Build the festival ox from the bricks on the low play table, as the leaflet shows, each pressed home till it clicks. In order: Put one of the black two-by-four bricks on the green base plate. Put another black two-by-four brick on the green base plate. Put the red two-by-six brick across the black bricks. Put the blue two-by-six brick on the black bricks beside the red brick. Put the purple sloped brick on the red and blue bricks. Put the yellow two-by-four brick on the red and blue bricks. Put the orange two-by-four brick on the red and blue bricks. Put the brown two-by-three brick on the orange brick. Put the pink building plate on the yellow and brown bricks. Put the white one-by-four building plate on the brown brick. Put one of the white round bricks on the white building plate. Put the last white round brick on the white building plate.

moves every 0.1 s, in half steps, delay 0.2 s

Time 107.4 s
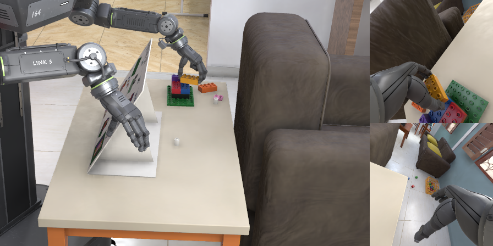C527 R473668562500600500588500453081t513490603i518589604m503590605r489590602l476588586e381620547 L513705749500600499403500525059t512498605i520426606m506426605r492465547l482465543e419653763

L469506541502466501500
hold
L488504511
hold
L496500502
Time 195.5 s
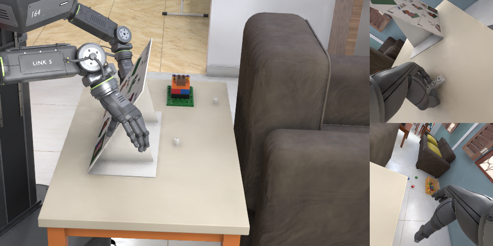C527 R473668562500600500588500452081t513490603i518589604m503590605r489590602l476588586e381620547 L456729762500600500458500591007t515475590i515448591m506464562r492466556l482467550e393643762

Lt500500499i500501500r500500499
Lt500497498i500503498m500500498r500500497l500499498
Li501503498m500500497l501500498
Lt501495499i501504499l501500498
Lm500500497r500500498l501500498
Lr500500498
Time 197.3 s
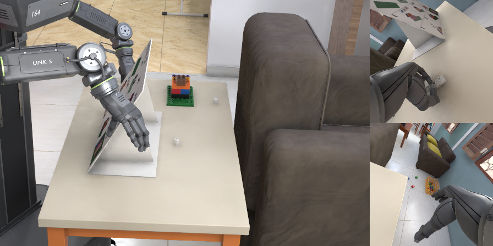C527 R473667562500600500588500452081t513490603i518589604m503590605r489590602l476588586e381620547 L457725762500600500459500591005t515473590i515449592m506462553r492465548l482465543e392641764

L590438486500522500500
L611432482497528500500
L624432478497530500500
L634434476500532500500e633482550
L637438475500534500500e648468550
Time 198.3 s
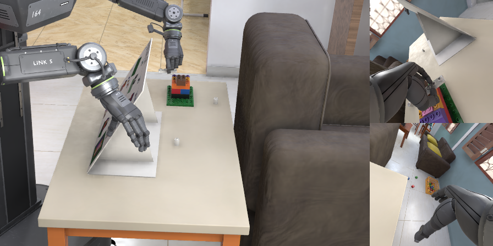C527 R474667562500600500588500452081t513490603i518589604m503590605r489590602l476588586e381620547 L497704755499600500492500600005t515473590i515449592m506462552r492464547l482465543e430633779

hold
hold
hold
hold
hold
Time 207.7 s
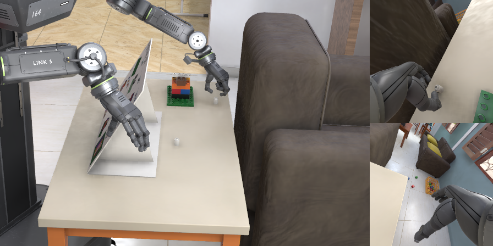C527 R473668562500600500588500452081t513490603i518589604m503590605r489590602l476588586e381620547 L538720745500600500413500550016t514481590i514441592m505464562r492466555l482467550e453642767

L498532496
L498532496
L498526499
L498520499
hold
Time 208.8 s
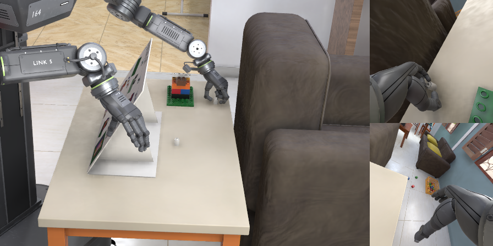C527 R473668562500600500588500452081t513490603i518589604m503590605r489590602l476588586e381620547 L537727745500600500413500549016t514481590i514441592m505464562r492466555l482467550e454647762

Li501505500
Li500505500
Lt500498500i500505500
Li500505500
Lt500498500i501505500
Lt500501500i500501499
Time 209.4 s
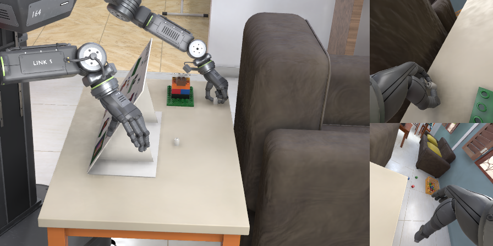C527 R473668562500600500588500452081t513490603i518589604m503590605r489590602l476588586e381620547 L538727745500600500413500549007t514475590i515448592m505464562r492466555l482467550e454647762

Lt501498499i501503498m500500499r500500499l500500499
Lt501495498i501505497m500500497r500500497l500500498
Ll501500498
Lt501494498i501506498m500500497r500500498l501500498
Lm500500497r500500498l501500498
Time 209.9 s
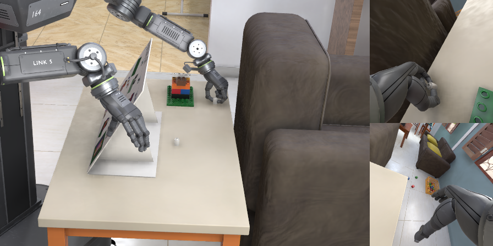C527 R473668562500600500588500452081t513490603i518589604m503590605r489590602l476588586e381620547 L538727745500600500413500549006t515475590i515450591m505464561r492466554l482467549e454647762

Lr500500498
Lt500494498m500500497r500500498l500500498
hold
Lm500500498r500500498l500500498
hold
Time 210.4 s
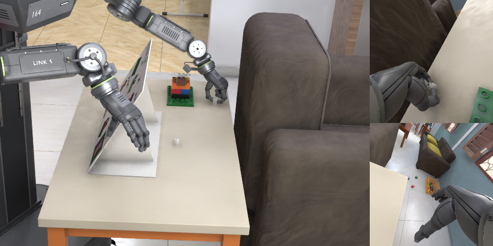C527 R473668562500600500588500452081t513490603i518589604m503590605r489590602l476588586e381620547 L538727745500600500413500549005t515474590i516451592m505463556r492466551l483467546e454647762

L497490500m500499498r500499498l500499498
L497478500500502500500e500482518
L494466501500504500500
L490454502500508500500
L478438505500516500500r499499499l500499499
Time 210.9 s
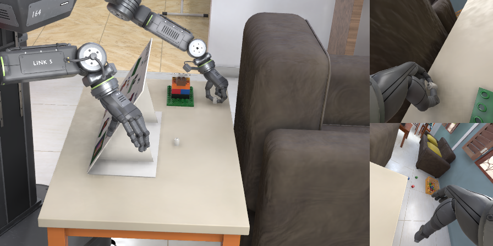C527 R473668562500600500588500452081t513490603i518589604m503590605r489590602l476588586e381620547 L538726745501600500413500549005t514474590i516451592m505463553r492465548l482466544e454646763

L464422509500528500500
L443412513502544501500
L423408515502560501500
L409414516499574502500
L399426518499582502500
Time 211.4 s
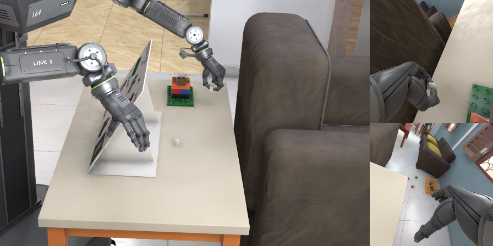C527 R473668562500600500588500453081t513490603i518589604m503590605r489590602l476588586e381620547 L533714746501600501420500560005t514474590i516451592m505462553r491465547l482465543e450636773

L395440520499586502500
L393454523499586502500
L401470522499580502500
L413484521499572502500
L430500515499556502500
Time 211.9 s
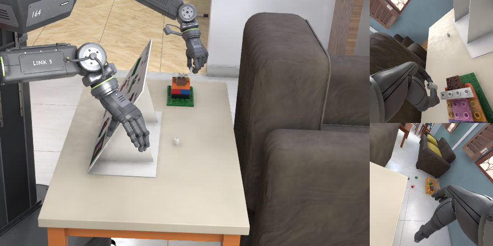C527 R473668562500600500588500452081t513490603i518589604m503590605r489590602l476588586e381620547 L514700750501600501462499592005t514474590i516451592m505462553r491465547l482465543e440627781

L451510512499540502500
L471512507500524500500
hold
hold
hold
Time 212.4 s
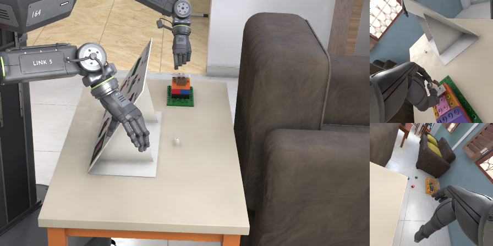C527 R473668562500600500588500452081t513490603i518589604m503590605r489590602l476588586e381620547 L501700753501600501497499600005t514474590i516451592m505462553r491465547l482465543e436626782

L497498500
hold
L497500500
L498506499496500499500
L500512497
L500516497494500498500t502494498r500499500
L500516497
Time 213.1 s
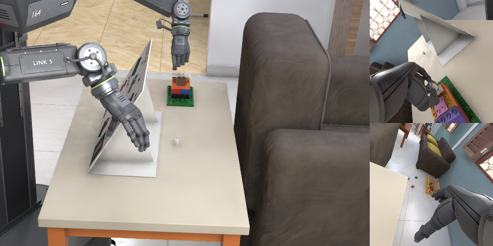C527 R473668562500600500588500452081t513490603i518589604m503590605r489590602l476588586e381620547 L500700753501600501500499600005t514474590i516451592m505462553r491465547l482465543e436627782

L498514499
L498510499
L497508500
L497506500
hold
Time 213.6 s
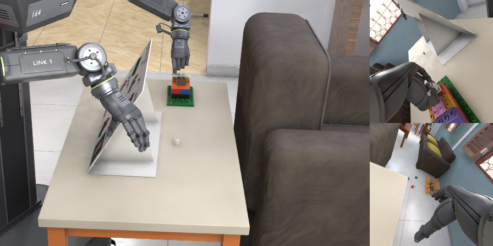C527 R473668562500600500588500452081t513490603i518589604m503590605r489590602l476588586e381620547 L501703753502600498500502600005t515474590i516451592m505462553r491464547l482465543e436629780

hold
hold
hold
L497504500
hold
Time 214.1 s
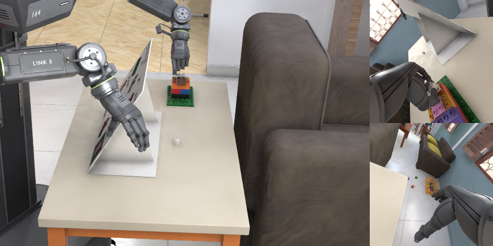C527 R473668562500600500588500452081t513490603i518589604m503590605r489590602l476588586e381620547 L501704753502600498500502600005t515474590i516451592m505462553r491464547l482465543e436629780

hold
hold
hold
L500504500
L500506500
hold
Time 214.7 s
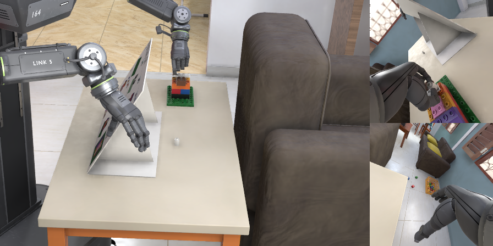C527 R473668562500600500588500452081t513490603i518589604m503590605r489590602l476588586e381620547 L501704753502600498500502600005t515474590i516451592m505462553r491464547l482465543e436630780

hold
L497502500
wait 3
L497504500
Le504496501
hold
hold
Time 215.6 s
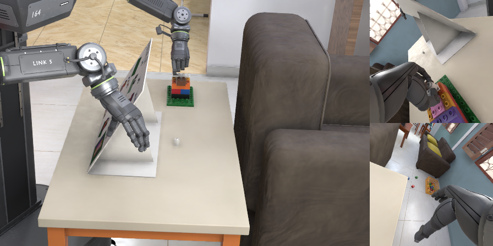C527 R473668562500600500588500452081t513490603i518589604m503590605r489590602l476588586e381620547 L501705753502600498500502600005t515474590i516451592m505462553r491464547l482465543e437630780

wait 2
L497500500t500497499i500503499
L497498500t500501500i500501500
Li500499500
Lt500502500i500498500
L500496500t500502500i500498500
L500494500t500503500i500497500
L498486499t499506501i499492500m500501503r500502502l500501503
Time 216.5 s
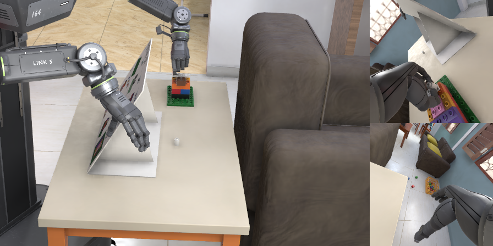C527 R473668562500600500588500452081t513490603i518589604m503590605r489590602l476588586e381620547 L501705753502600498500502600007t515476590i515449592m505462553r491464547l482465543e437629780

L497478497t499503500m500501506r500502503
L496468492500504500500t499501500m500501506r500502506l501502505
L500462482500510500500m500500505l500500503
L502462457500522500500m500500504l500500502
L503466430500536500500r500500502l500500501
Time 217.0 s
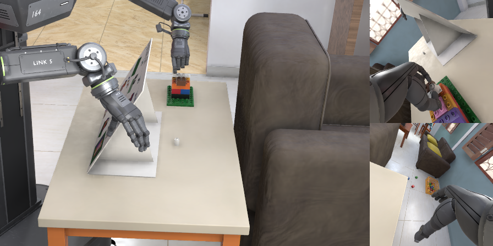C527 R473667562500600500588500452081t513490603i518589604m503590605r489590602l476588586e381620547 L500702752502600498500502600016t514481590i514441592m505464558r491466551l482466546e436628781

L503478399500552500500e570482493
L504494376500564500500r500500502l501500501e598484482
L504506366500570500500e616486469
L504516363500572500500e616510450
L502522365500572500500l500500501e606536431
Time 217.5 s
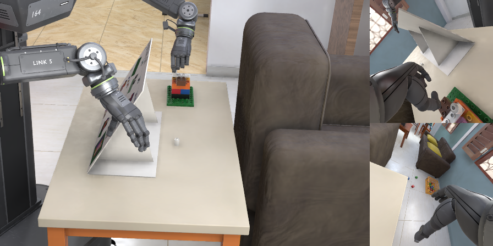C527 R473667562500600500588500452081t513490603i518589604m503590605r489590602l476588586e381620547 L501697738501600498526502597016t514480590i514441592m505464562r491466555l482467549e445625781

L504528366500572500500e597558414
L505532362501574498500l500501501e594566396
L508536359501574498500e597558383
L507538356501574498500e602538369
L506540357501572498500e607516357
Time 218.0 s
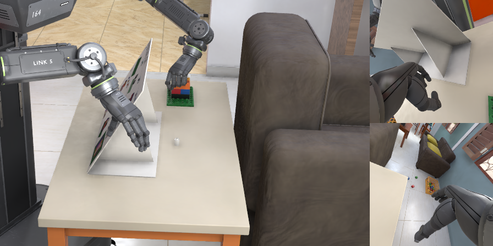C527 R473667562500600500588500452081t513490603i518589604m503590605r489590602l476588586e381620547 L502702711499600498569502573016t514480590i514441592m505464562r491466556l482467550e466632767

L506544360500572497500e601502345
L507546366500570497500e590494333
L508546380501566496500e572492331
L508542395501558496500e551492340
L506536420501544496500e528496368
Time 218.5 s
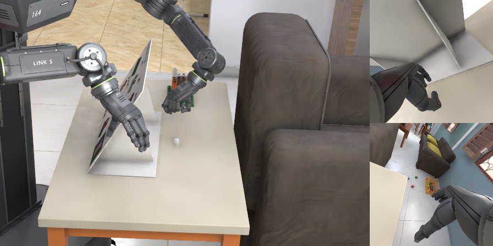C527 R473668562500600500588500452081t513490603i518589604m503590605r489590602l476588586e381620547 L503712682498600499595502531016t514480590i514441592m505464562r491466556l482467550e486637739

L505530444501530496500e513500399
L503520468e504502439
L499510486501508498500
hold
hold
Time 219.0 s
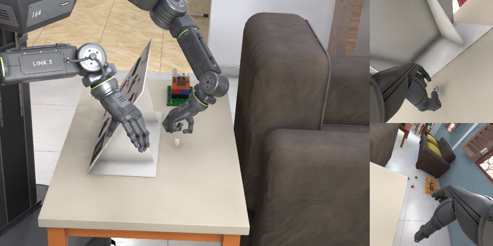C527 R473668562500600500588500452081t513490603i518589604m503590605r489590602l476588586e381620547 L504719666500600500600500502016t514480590i514441592m505464562r491466556l482467550e492636714

L499500502
hold
hold
L496512502e499502489
L496524502498500499500e498502480
L496532502e496506473
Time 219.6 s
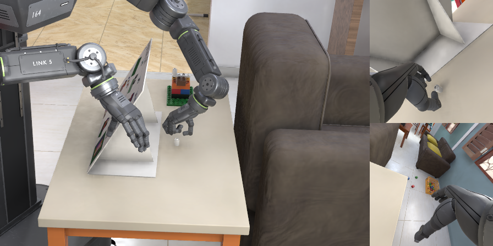C527 R473668562500600500588500452081t513490603i518589604m503590605r489590602l476588586e381620547 L504720665500600500600500501016t514480590i514441592m505464562r491466556l482467550e492636713

L497532500e494508472
L497526500e495508475
L499520502e497506479
hold
hold
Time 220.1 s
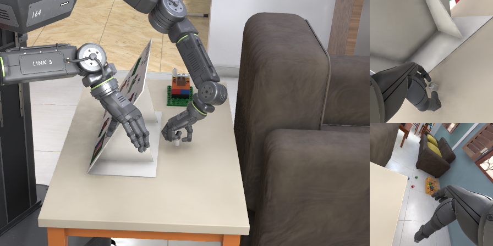C527 R473668562500600500588500452081t513490603i518589604m503590605r489590602l476588586e381620547 L504726665500600500600500501016t514480590i514441592m505464562r491466556l482467550e491637709

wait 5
L500498503
hold
hold
Lt500495500i500505500
hold
Li500506500
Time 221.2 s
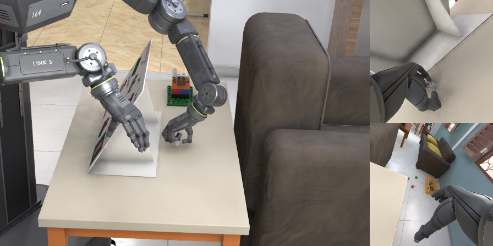C527 R473668562500600500588500452081t513490603i518589604m503590605r489590602l476588586e381620547 L504727666500600500600500501015t514480590i514441592m505464562r491466556l482467550e491637708

Li501506500
Li501506500
Lt501498500i501506500
Lt500501500i500501499
Lt500498499i500503498m500500499r500500499l500500499
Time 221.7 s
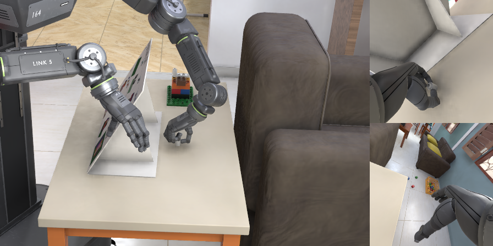C527 R473668562500600500588500452081t513490603i518589604m503590605r489590602l476588586e381620547 L504727666500600500600500501006t514476591i515450592m505464562r491466556l482467550e491637708

Lt501495497i501505496m500500497r500500497l501500498
Li501505497
Lt500494498i501506498m500500497l501499498
Lm500500497r500500498l501500498
Li501506497r500500498
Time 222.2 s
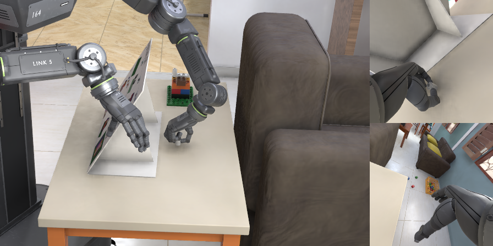C527 R473668562500600500588500452081t513490603i518589604m503590605r489590602l476588586e381620547 L504727666500600500600500501005t515474590i515451591m505464559r491467553l482467548e491637708

Lm500500497r500500498l500500498
hold
Lt501495498m500500498r500500498l500500498
hold
L499496504m500499498r500499498l500499498
L498488509500498500500
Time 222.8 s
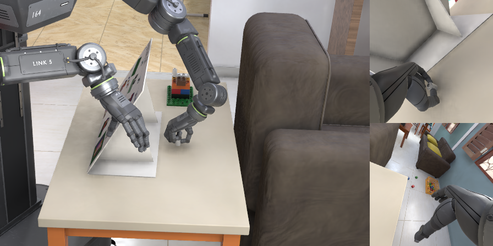C527 R473668562500600500588500452081t513490603i518589604m503590605r489590602l476588586e381620547 L504727666500600500600500501005t514474590i515451592m505464555r492467550l482467545e491637708

L500480518e513480521
L501476527500496500500e516474531
L503470544500492500500i501506497r500499499l500499499e519468549
L503464565499488502500e516464572
L506454590499484502500
